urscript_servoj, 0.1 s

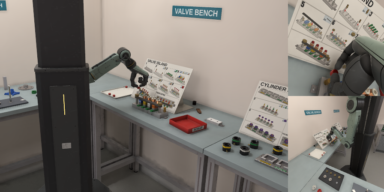R joints 85 0 122 6 -86 -7, 163 -458 119, 2 2 -100, 24 -97 -1, 4, tips 23 39 129, 24 69 130, 8 54 76, -13 52 68. Torso joints 697. Base. Camera -1638 -73 666, 93 -21 -31, -22 -98 3
servoj([1.4841, -0.0005, 2.1208, 0.1127, -1.4955, -0.1250])
rq_move(246)
set_thumb([0.023, 0.039, 0.129])
set_index([0.024, 0.069, 0.130])
set_middle([0.008, 0.054, 0.076])
set_ring([-0.013, 0.052, 0.068])
set_torso([0.697])
set_base([0.000, 0.000, 0.0000])

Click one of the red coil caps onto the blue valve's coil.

servoj([1.5968, 0.0455, 2.0793, 0.1714, -1.5174, -0.2227])
rq_move(255)
set_thumb([0.023, 0.043, 0.126])
set_index([0.025, 0.065, 0.128])
set_middle([0.008, 0.053, 0.077])
set_ring([-0.013, 0.051, 0.068])
set_base([0.000, 0.000, 0.0001])
